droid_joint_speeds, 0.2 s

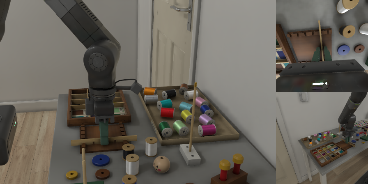R joints 21 38 100 0 41 -18, 439 -213 21, 0 0 -100, -5 -100 0, 14. Torso joints 349. Base. Camera 357 -985 471, 20 90 -38, 98 -22 1

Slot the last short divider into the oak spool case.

[0.00, 0.00, 0.00, 0.00, 0.00, 0.00, 1.00, 0.000, 0.000, 0.000, 0.00]
